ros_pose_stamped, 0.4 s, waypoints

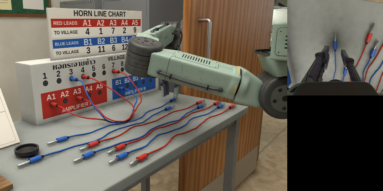R 679 -180 46, 1 -6 -100, -99 -11 0, 36. Base. Camera 31 767 324, 62 -74 -25, -77 -64 -1
pose: {position: {x: 0.6793, y: -0.1798, z: 0.0459}, orientation: {x: 0.743, y: -0.668, z: 0.022, w: 0.018}}
gripper: {position: 0.0356}
base: {forward: 0.0000, left: 0.0000, turn_left: 0.000}

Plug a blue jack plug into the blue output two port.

pose: {position: {x: 0.6792, y: -0.1798, z: 0.0196}, orientation: {x: 0.746, y: -0.665, z: 0.022, w: 0.019}}
gripper: {position: 0.0223}
base: {forward: 0.0001, left: 0.0000, turn_left: 0.000}
